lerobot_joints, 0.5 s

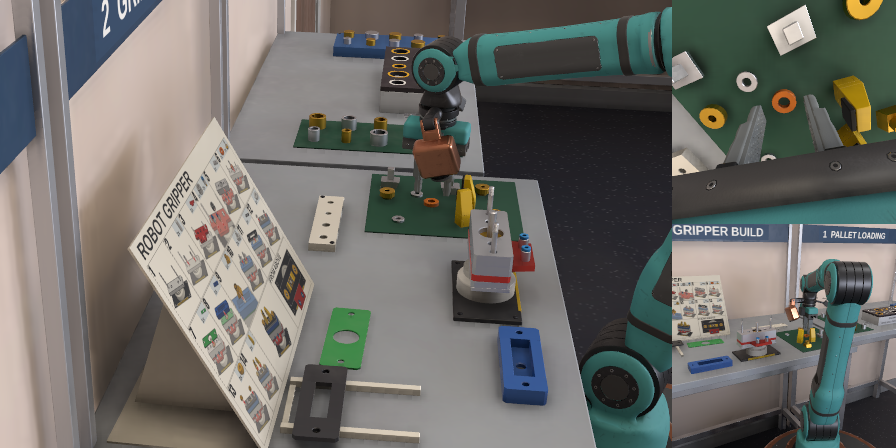R joints 34 -20 125 0 74 -104, 379 -217 35, 0 0 -100, -94 35 0, 41. Camera 729 1506 798, -9 -90 -43, -100 9 3
{"j1.pos": 34.4, "j2.pos": -19.7, "j3.pos": 125.2, "j4.pos": 0.0, "j5.pos": 74.2, "j6.pos": -104.1, "grip.pos": 37}

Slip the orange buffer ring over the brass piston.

{"j1.pos": 34.1, "j2.pos": -19.3, "j3.pos": 126.6, "j4.pos": -0.1, "j5.pos": 72.3, "j6.pos": -103.8, "grip.pos": 37}
